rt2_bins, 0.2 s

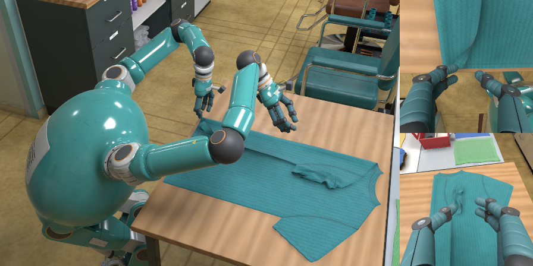R 602 -234 368, 52 -42 -75, -63 -78 0, 31, tips 0 -25 145, 12 24 147, -12 23 147. L 398 74 223, 0 0 -100, -63 -78 0, 31, tips 0 24 145, 12 -23 146, -12 -24 146. Base. Camera 70 -1198 1211, 19 75 -64, 97 -24 1

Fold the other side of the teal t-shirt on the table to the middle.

0 128 128 128 128 128 128 192 128 128 128 128 128 128 128 128 128 128 128 128 128 128 128 193 128 128 128 128 128 128 128 128 128 128 122 132
